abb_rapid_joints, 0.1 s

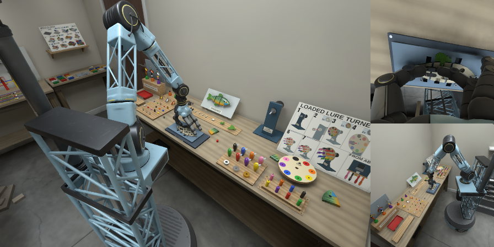R joints -30 34 -38 129 39 29 65, 547 -28 36, -2 -4 -100, -24 -97 4, 24, tips 0 -26 158, 30 117 163, 0 21 161, -30 117 163. Torso joints 525. Base. Camera -332 -458 773, 73 35 -59, 40 -92 -4
MoveAbsJ [-29.9,34.5,-37.6,129.1,39.4,29.3,65.2], vmax, fine, tool0;
g_MoveTo 23.8;
Set_thumb [0.0,-25.6,157.8];
Set_index [30.3,116.8,163.4];
Set_middle [0.0,21.4,160.6];
Set_ring [-30.3,116.7,163.2];
Set_torso [524.8];
Set_base [0.0,0.0,0.0];

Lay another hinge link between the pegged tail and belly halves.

MoveAbsJ [-29.6,34.7,-37.2,129.1,39.7,29.0,65.0], vmax, fine, tool0;
g_MoveTo 20.4;
Set_thumb [0.0,-24.5,157.6];
Set_index [30.3,118.3,161.8];
Set_middle [0.0,18.8,159.0];
Set_ring [-30.3,118.7,161.9];
